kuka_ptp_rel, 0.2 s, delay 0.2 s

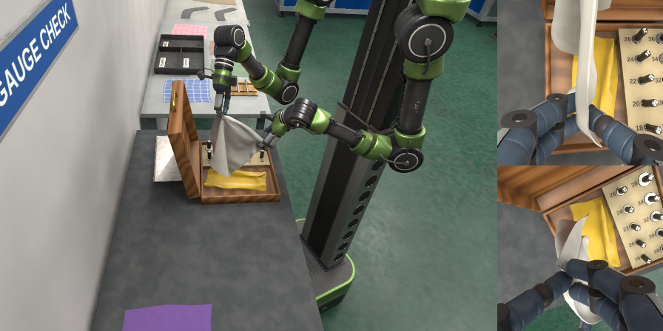R joints -6 7 133 28 -107 153, 457 -134 370, 0 0 -100, -65 -76 0, 0, tips 0 -16 143, 12 -3 145, -12 -3 145. L joints -39 -19 129 37 -77 92, 332 -53 244, 41 -26 -88, -48 -88 4, 0, tips 0 7 146, 12 -2 147, -12 -3 148. Torso joints 841. Base. Camera 888 771 1015, -39 -64 -66, -88 47 7

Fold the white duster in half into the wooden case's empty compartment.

R: PTP_REL {A1 0.54, A2 -1.32, A3 -1.81, A4 1.51, A5 1.32, A6 -3.83}
L: PTP_REL {A1 -0.66, A2 1.43, A3 0.41, A4 -0.09, A5 -3.78, A6 4.61}
